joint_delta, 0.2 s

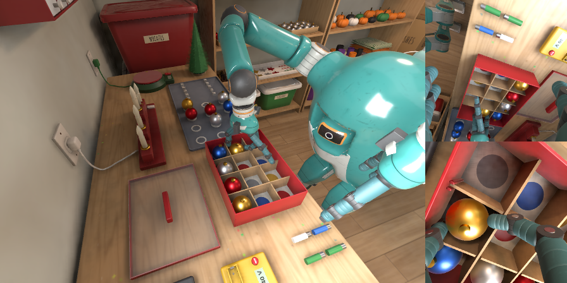R joints 138 54 -99 110 117 -70 -48, 430 -44 58, -8 7 -99, -56 82 10, 99, tips 0 -66 146, 12 -1 138, -12 101 130. L joints 39 132 12 118 -36 77 57, 370 252 221, 9 -24 -97, 95 33 1, 126, tips 0 75 145, 12 -74 147, -12 -74 147. Torso joints 384. Base. Camera 655 364 534, -20 -70 -69, -95 30 -4

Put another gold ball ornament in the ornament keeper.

R511507512494515481495502t500498499i500500500m500500500
